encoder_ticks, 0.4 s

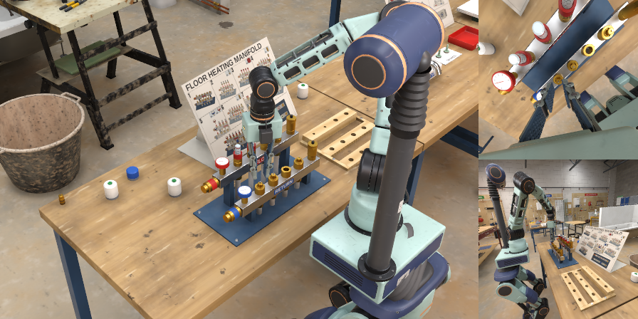R joints 62 34 95 130 -40 60 86, 349 92 168, 0 0 -100, -50 -87 -1, 22. Torso joints 323. Base. Camera -569 1048 1253, 57 -54 -62, -69 -72 0
2757,2433,3127,3523,1597,2732,3023,22,323,0,0,2048

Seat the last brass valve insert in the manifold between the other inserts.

2771,2429,3150,3512,1613,2752,3014,22,323,0,0,2048
